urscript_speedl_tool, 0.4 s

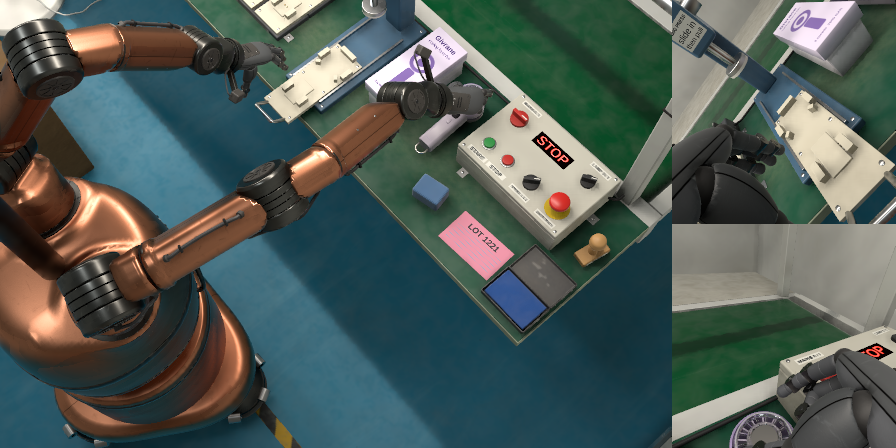R 179 1418 882, 20 74 64, 96 -2 -28, 32, tips 13 9 105, 13 70 107, 5 36 62, -8 34 55. L -230 1403 912, 0 100 0, -77 0 -64, 81, tips 13 10 103, 18 -89 104, 3 -89 105, -11 -90 102. Camera 1513, -6 92 39, 100 6 0

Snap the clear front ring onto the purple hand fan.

speedl(in_tool([0.033, -0.009, -0.076, 0.00, 0.00, 0.00]), a=5) # right
rq_move(64) # right
set_thumb([0.000, -0.008, -0.002]) # right
set_index([0.001, 0.015, -0.005]) # right
set_middle([0.000, 0.000, 0.000]) # right
set_ring([0.000, 0.000, 0.000]) # right
speedl(in_tool([0.000, 0.000, 0.000, 0.00, 0.00, 0.00]), a=5) # left
rq_move(0) # left
set_thumb([0.000, 0.000, 0.000]) # left
set_index([0.000, 0.000, 0.000]) # left
set_middle([0.000, 0.000, 0.000]) # left
set_ring([0.000, 0.000, 0.000]) # left
